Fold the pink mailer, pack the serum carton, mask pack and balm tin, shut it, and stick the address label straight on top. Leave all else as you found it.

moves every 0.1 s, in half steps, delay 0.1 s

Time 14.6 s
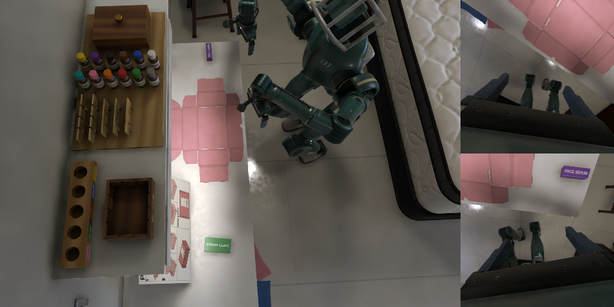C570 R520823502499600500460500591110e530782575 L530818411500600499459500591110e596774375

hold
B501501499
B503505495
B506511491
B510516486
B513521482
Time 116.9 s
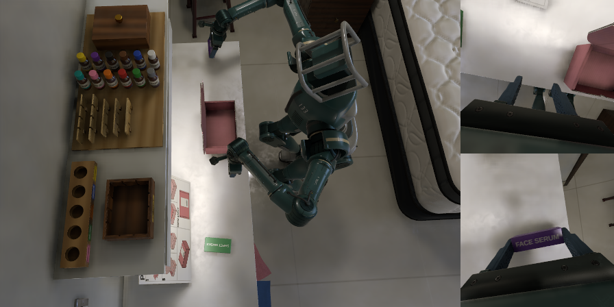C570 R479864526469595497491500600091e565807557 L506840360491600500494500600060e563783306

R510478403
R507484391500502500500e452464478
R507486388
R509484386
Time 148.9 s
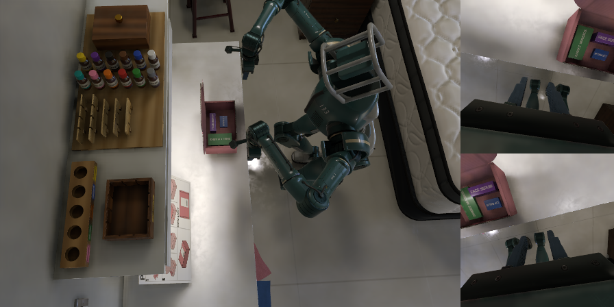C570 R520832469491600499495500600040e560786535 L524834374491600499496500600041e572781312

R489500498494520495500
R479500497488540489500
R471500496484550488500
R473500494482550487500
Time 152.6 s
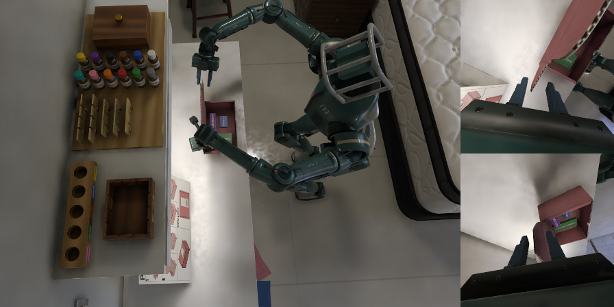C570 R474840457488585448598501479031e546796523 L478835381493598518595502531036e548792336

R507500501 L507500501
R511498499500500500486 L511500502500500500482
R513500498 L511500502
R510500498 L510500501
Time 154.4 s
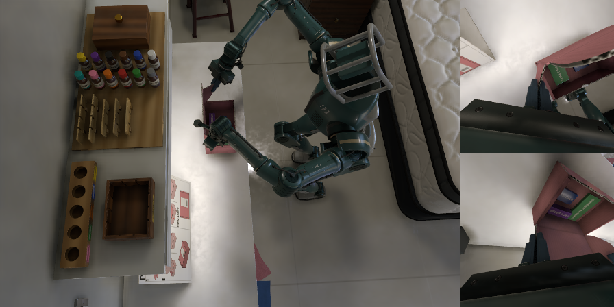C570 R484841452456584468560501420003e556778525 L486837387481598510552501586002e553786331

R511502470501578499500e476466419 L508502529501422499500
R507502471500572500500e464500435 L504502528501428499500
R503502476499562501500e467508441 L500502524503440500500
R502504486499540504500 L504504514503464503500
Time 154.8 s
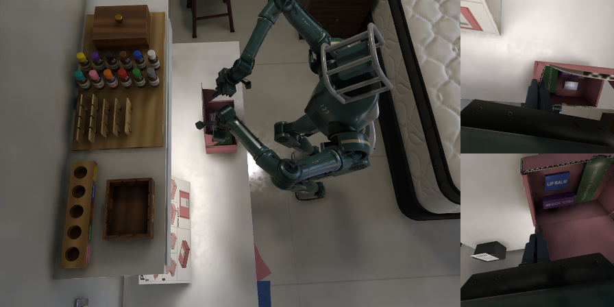C570 R486841446446584492516501401003e552769509 L488837392479598500505501600002e551782338

R505508494498516509500 L509508505500486508500
R510510501499502513500 L514510502501496514500
R514512502499500516500e500506508 L517512502501500517500e517488478
R514514502501500520500e494516513 L518514501500500521500
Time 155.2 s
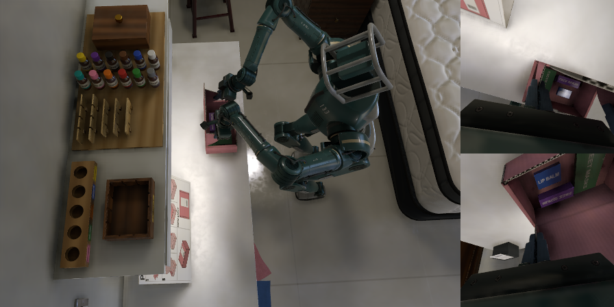C570 R488842444439580503493499400003e551769504 L490838394472596496483499599002e552780338

R514516502500500524500e490516508 L520516499500500524500
R513518501500500524500 L518518498498498526500
R513518501500502524500 L518518498500498524500
R511518502500502524500 L517520499500498524507
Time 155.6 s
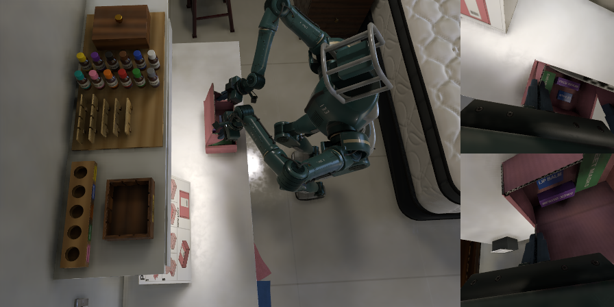C570 R490844444428569502494497400003e549772506 L493840395457590496484497599002e556777333

R510518501501500525500 L515520498500500524500
R510518501501500523500 L514520499498500523500
R507516501501500520500 L511518499500498521500
R505514507508488518500 L508516500499498518500
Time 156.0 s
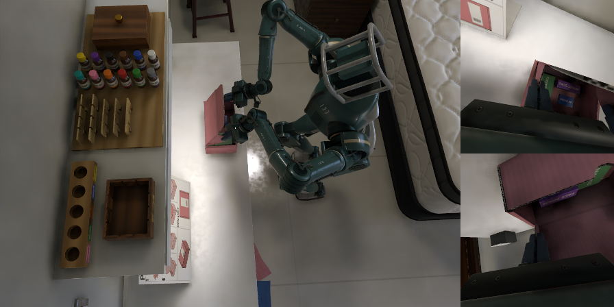C570 R493848444414552501495494400003e546776504 L497844395439579495485495599003e558777331

R505512513515476513500e500520530 L507514498499498513500
R503508511513480506500e503518535 L506508500500500506500
R500504506506492503500 L503504500501500501500
hold
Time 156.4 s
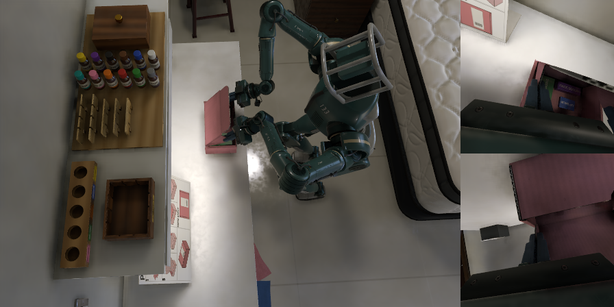C570 R494850446410542494507500400003e545780507 L499846395431572494485494599002e557778331

hold
R500502500501500499490 L500502500501500499514
hold
hold
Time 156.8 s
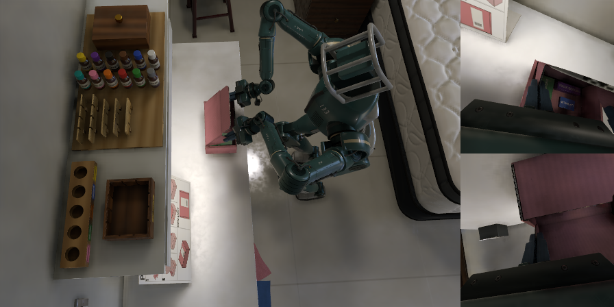C570 R494850446409542493508502400003e545780508 L499846395430571494485493599002e557778331

hold
L503498500
L521476498e515480495
L542450492499502499503
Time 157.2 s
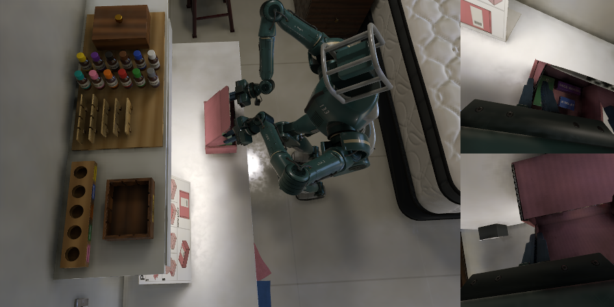C570 R494850446409542493509502400002e545780508 L499846395431572495485493599017e558778331

L541442475496510496500
L528452458491520492504
L512458451488530489500
L502460456485536487504
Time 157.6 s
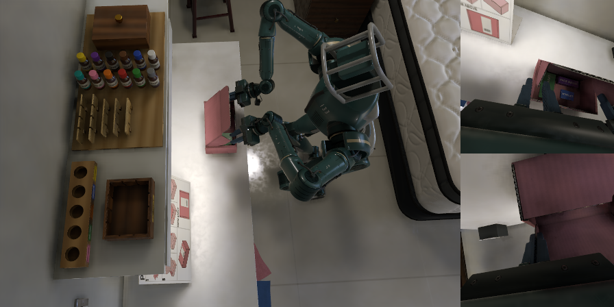C570 R494850446409542493509502400002e545780508 L507836390433574497492496600021e567773323

L493456466482542484500
L483454480481546483504e525498482
L480452487479550481500e511494497
L480454492479550481505
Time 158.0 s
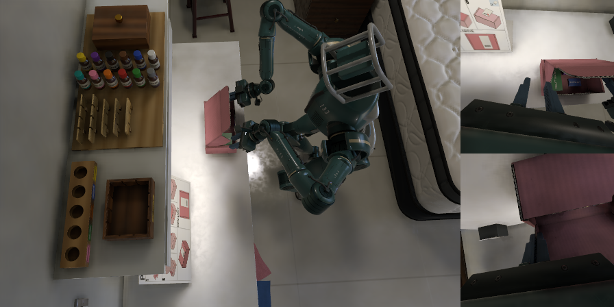C570 R494850446409542493509502400002e545780508 L505827382442581507522507597029e576775314

L478454494479552481500
L479456497479552481506
L479464505479552484500
L478476521479552484509
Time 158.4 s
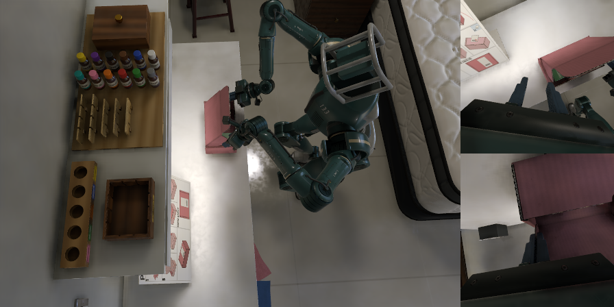C570 R494850446409542493509502400002e545780508 L501817381457590513557515581040e573774317

L476488538479550481500e451488563
L476496551479550481509e446488578
L476502556479550484500e445494585
L474502558479550484509
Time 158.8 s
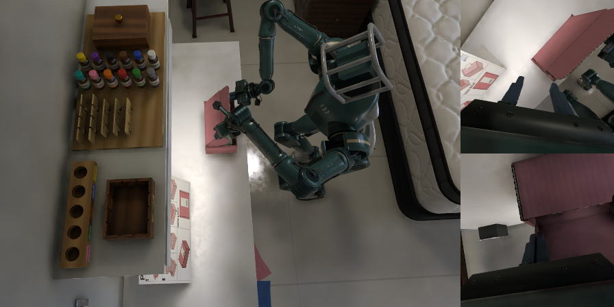C570 R494850446409542493509502400002e545780508 L496813388475596512584515552058e563772329

L473504559481548483500
L475504561481548483506
L481510566485538487500
L486514571491526492500
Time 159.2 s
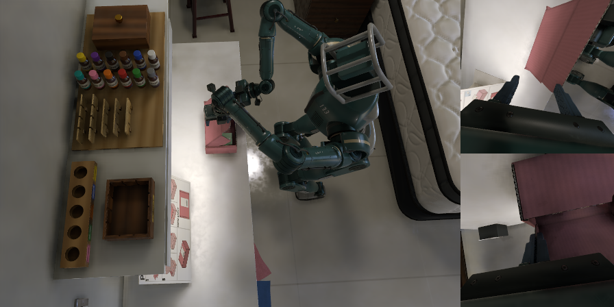C570 R494850446409542493509502400002e545780508 L491814400491600504598508517073e552774350

L491520575496514496500e484512580
L492522574
L495516553
L497508524500498503503
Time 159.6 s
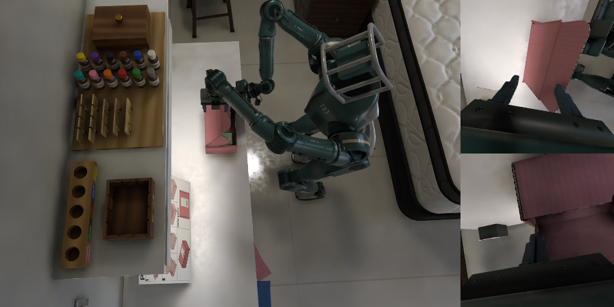C570 R494850446409542493509502400002e545780508 L489817414496600500600504504073e547777368

L499500504
L500500500500500500500
hold
hold
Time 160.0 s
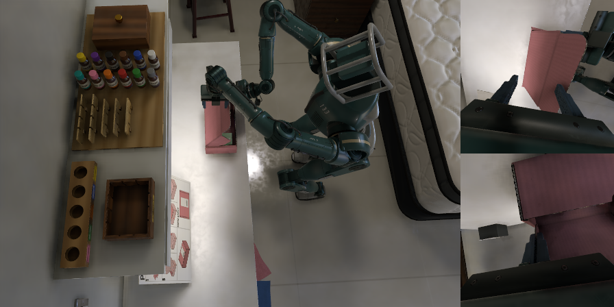C570 R494850446409542493509502400002e545780508 L488818419495600500600505505076e547778370

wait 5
L499500499
hold
hold
hold
L504506498
L511514497500500500497
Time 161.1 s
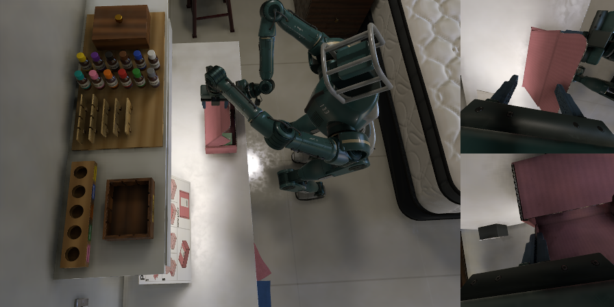C570 R494850446409542493509502400002e545780508 L488818419495600500600505505076e547778371

L517518499
L520518499
L521522500500500500500
L521526500500500500496
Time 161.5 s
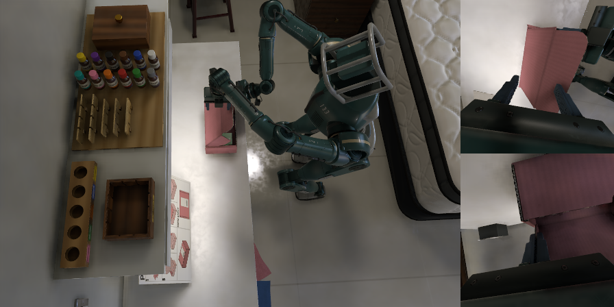C570 R494851446409541493509502400002e545780508 L492822419495600500600505505072e547777366

L518530501
L513534501e499502486
L508536500e498504490
L503538500499500501495e497508492
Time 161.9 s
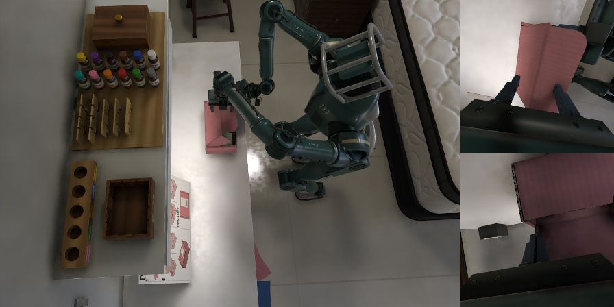C570 R494851446409541493509502400002e545780508 L495826419495600500600505505068e547778362

L499538499e494512495
L494534500e494512497
L490532499e493514499
L487530499500500500496e493514502
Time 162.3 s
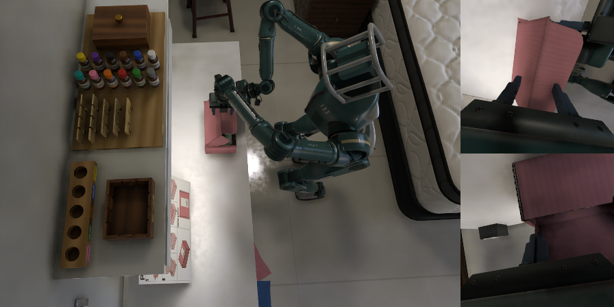C570 R494850446409542493508502400002e545780508 L496832419495600500600505505063e546779361

L484526499
R501502499499500499500 L484524499501500501486
L489522501
L490516499500498503486
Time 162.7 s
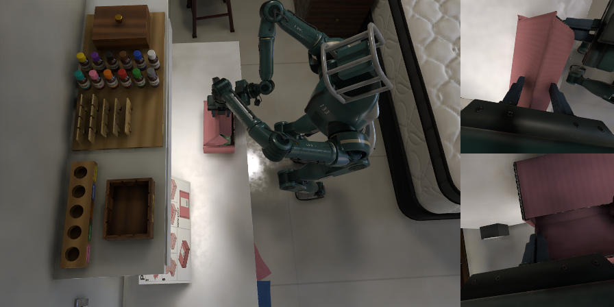C570 R494850446409542495507503400002e545780507 L494837419496600500600504505051e545782361

L494516500499498504500
L497518500
R501500499
L500514500500500500500
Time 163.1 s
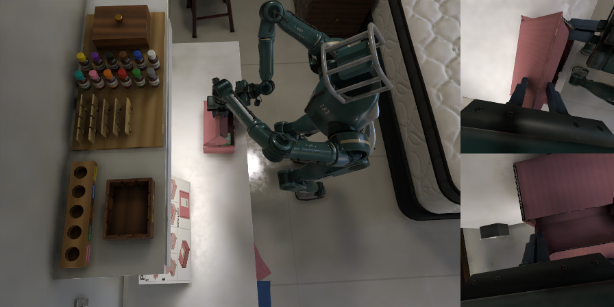C570 R494851446409541495507502400002e544780507 L493838419493600500600507505038e545782361

hold
hold
L500508500500500497492
R501500499498498496510 L500502500
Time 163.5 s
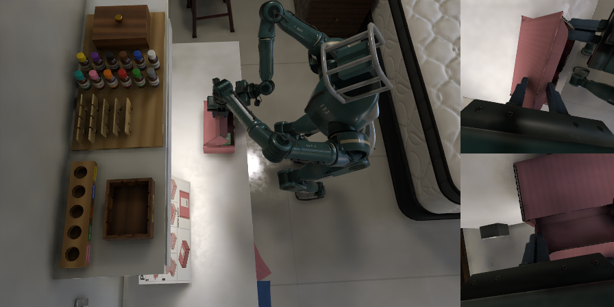C570 R494851446409541495507503400002e544780507 L493839419492600500600508505038e545782360

hold
hold
hold
hold
hold
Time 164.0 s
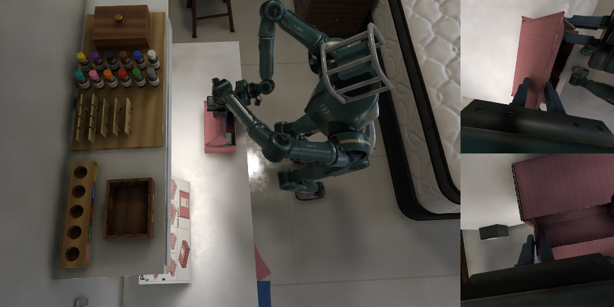C570 R494851446410543494508502400012e545780508 L493838419493600500600507505031e545782361

R500500500 L500500500500500500500
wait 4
R524490503 L501502501
R546478506 L501504501
R543474518 L509510502499500507500
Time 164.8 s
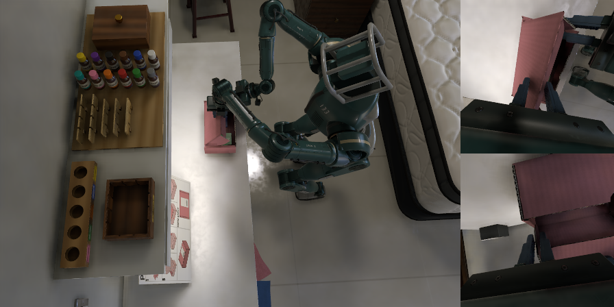C570 R496850446410543494508502400012e545779508 L493838419493600500600507505031e545782361

R524478533e523496546 L513516501498500517497
R497482554e532526586 L517524502497498527500
R471484576497502500504e547556618 L518534495497498533500
R452486586481510497500e560576627 L520540493496498534500
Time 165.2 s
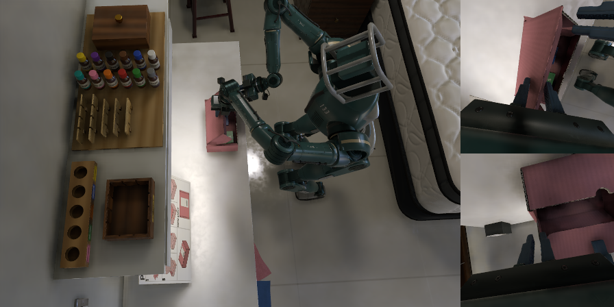C570 R502846450410543493509502400013e550780518 L494839420484599500599516505029e547779357

R439488588466518490509e566582612 L517542494496498534500
R436490582458520486500e565562583 L515538498496500531500
R436490580455520487504e558538558 L511534497497500530500
R439488577457520488500e547522540 L510530498498500526500
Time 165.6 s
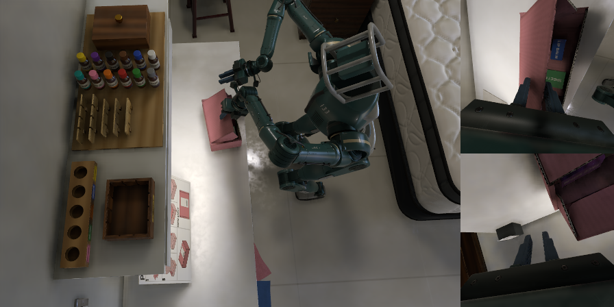C570 R492843468412546492501485401022e563794541 L498846419459591498591541506029e550775354

R437488578457522488505e538516529 L507528498498500523500
R439492577455520487500e529516521 L504526498497500521500
R440494575455520487505e522508515 L504522498498500511525
R439498577455520487500 L508514497497500476500
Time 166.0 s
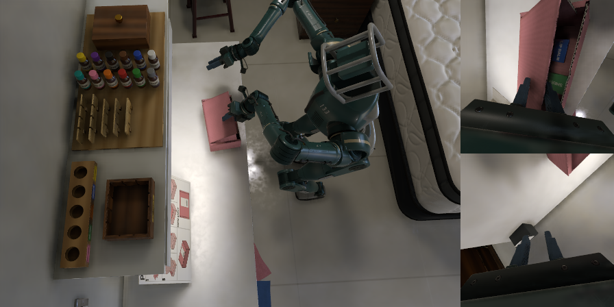C570 R477840486416552489482452414031e572798548 L501851419440580498580560505029e551773356

R437500578455520487505 L513506498501500442528
R437504578457520485500 L516502501503500438500
R439504577458520486504 L519504503503502449513
R439506577455520487500 L520508502504502457500
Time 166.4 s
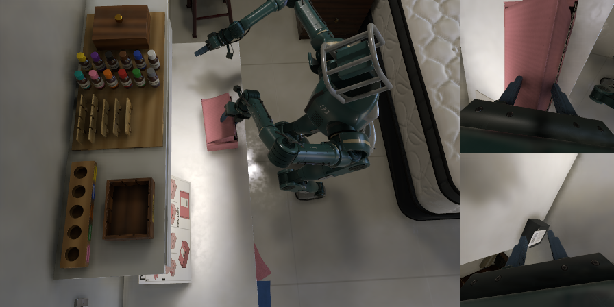C570 R464840502419556483465430438041e573800549 L503853419465594498593535505062e549777354

R439508577455520487505 L520512502502500462500e486526506
R440508575457520488500 L516518501501500469500
R445506566461518489500 L513522501500500476500
R464504543474512493500 L510522501501500482500
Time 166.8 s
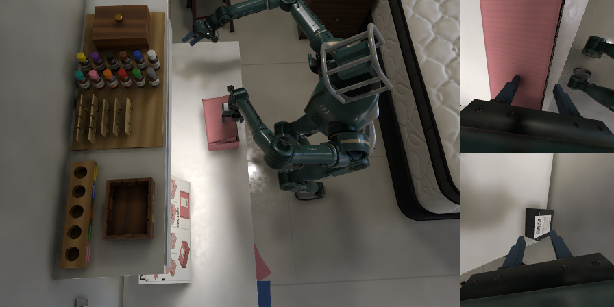C570 R451841519422558476450419468050e567803546 L506854420491600500599509506068e546783354

R484502518490506496500 L506520500501500487503
R499500504499502499500 L503516500500500494500
L501514499
R499500501 L500510500
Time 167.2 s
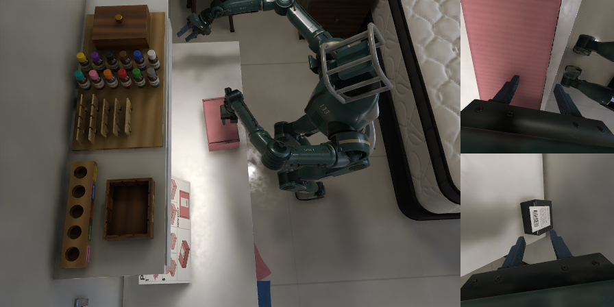C570 R446842524423558473446418481050e563806544 L508858420500600501600500506071e544787355

L500504500
L499480499
L497456497500500500487
L488446492e510476498
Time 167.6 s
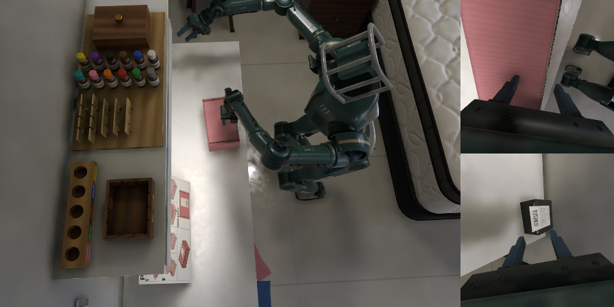C570 R446842524423558473446418481050e563806544 L508857420500600500600500505071e544787355

L480452487500500500476e507480501
L471456482e504488501
L468458479500500500480e503492500
L465458479e503492503
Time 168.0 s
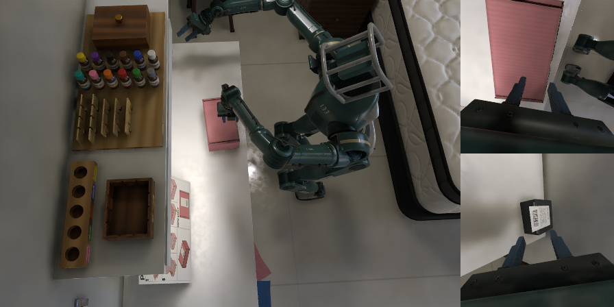C570 R446842524423558473446418481050e563806544 L505848418500600500600500506045e546783355

L465458479500500500480
L465458479
L465460479500500500480
L466460480
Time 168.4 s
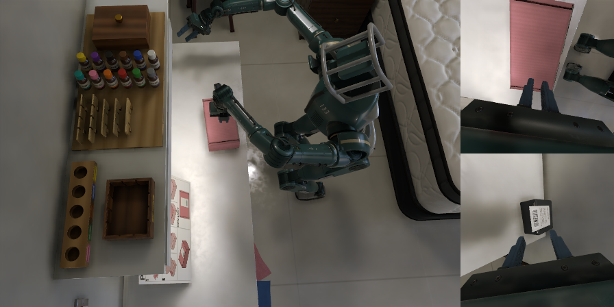C570 R446842524423558473446418481050e563806544 L496838412500600500600500506015e546781356

L471464482
L481476488
L491490495
hold
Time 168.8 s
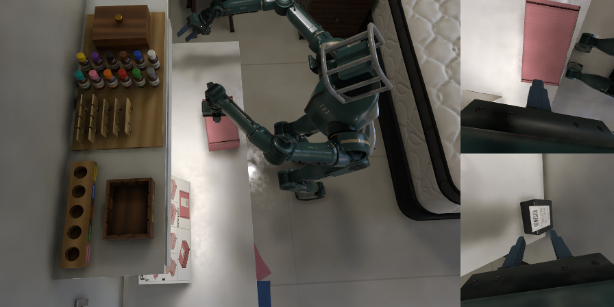C570 R446842524423558473446418481050e563806544 L490830409500600500600500506000e546781358

hold
hold
R491516492492500517497
R481530483488498535496
R478540483485498540500
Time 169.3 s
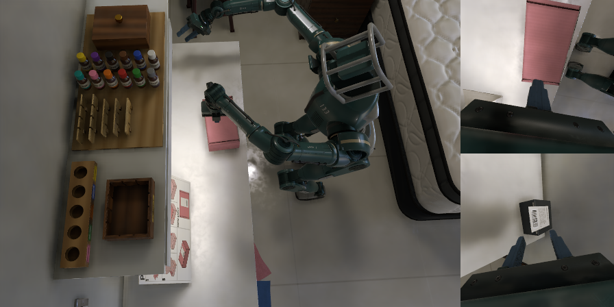C570 R445843524420553472450415482049e564807544 L490830409500600500600500506000e546781358

R478532483485500540496
R482530487488502537500
R484528488489500533500e505602480
R484524488490500532495e500602467
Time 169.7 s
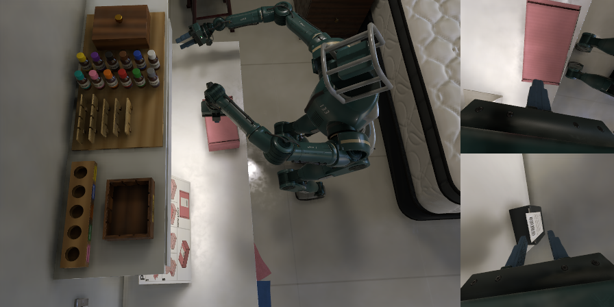C570 R441850520409526467476403492042e565826544 L490830409500600500600500506000e546781358

R480522487492500530500
R477526487491500527496
R470520489494500519500
R465514488498500509496
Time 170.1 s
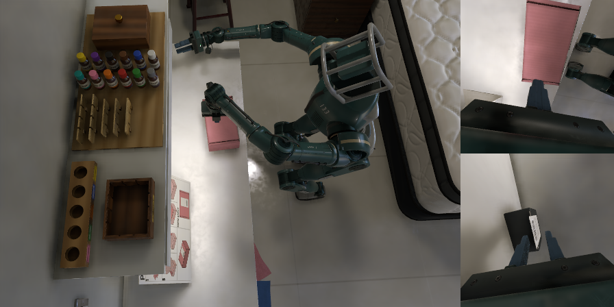C570 R437855518406504466496400499033e563846535 L490830409500600500600500506000e546781358

R460506485
R464504486500500500496
R478502491
R493500496500502500496
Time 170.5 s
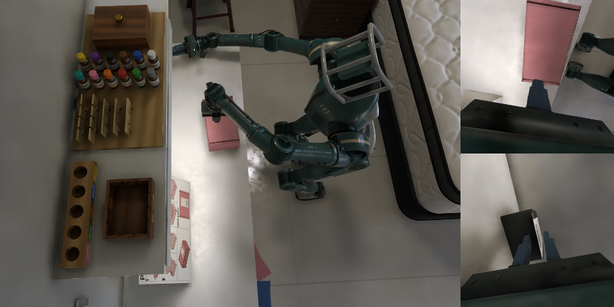C570 R429858515406500466500400500025e555848524 L490830409500600500600500506000e546781358

hold
R500500500500500500496
hold
R500500500500500500496
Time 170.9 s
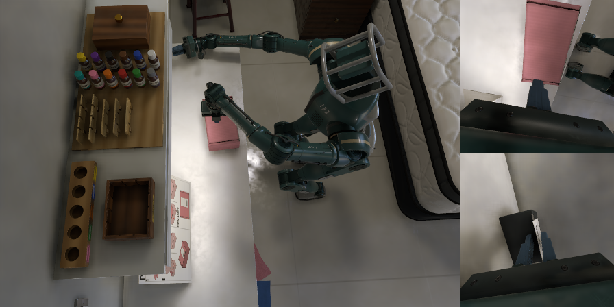C570 R428858515406500466500400500017e554848523 L490830409500600500600500506000e546781358

hold
R501500499500500500497
hold
R500500500500500500497
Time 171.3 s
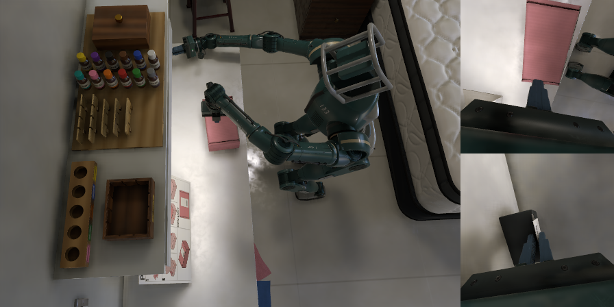C570 R428858514406500466500400500010e554848523 L490830409500600500600500506000e546781358

hold
R500502500500500500497
hold
R500506500
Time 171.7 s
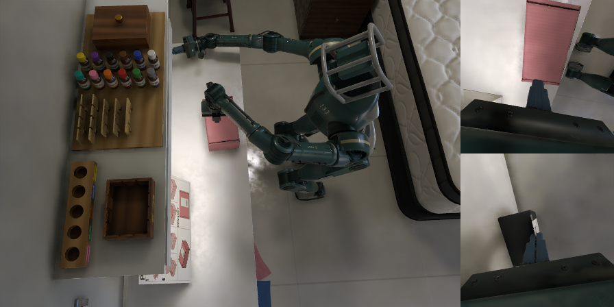C570 R428857514406500466500400500000e554848523 L490830409500600500600500506000e546781358

hold
hold
R501478501
R506450503
R509430502
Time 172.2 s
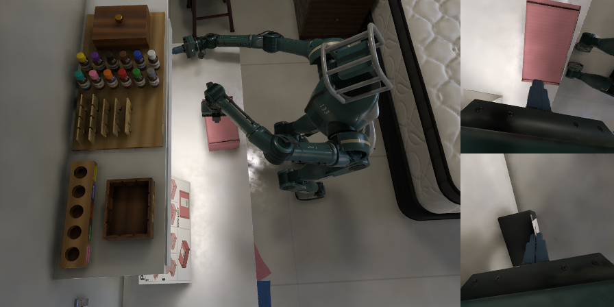C570 R428856514406500466500400500000e554847524 L490830409500600500600500506000e546781358

R510432504
R508436500
R515440492
R535458464
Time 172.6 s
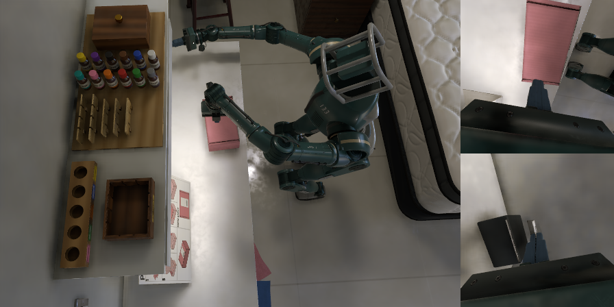C570 R430842515406500466500400500000e557840532 L490830409500600500600500506000e546781358

R554478435
R567492415
R575496406500498500500
R577498403
